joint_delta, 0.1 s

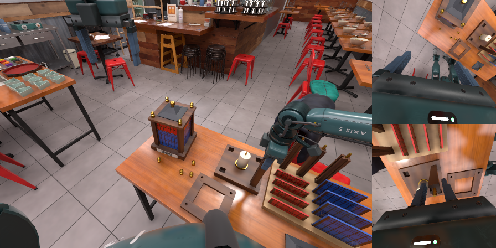R joints 91 44 -108 98 -92 73 -17, 471 -210 186, 0 0 -100, -95 32 0, 38. L joints 138 40 -121 82 124 -99 34, 477 263 510, 0 0 -100, 0 -100 0, 110. Torso joints 470. Base. Camera 112 14 646, 74 13 -67, 17 -99 0

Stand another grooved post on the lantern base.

R544513525520536553498500 B500500500
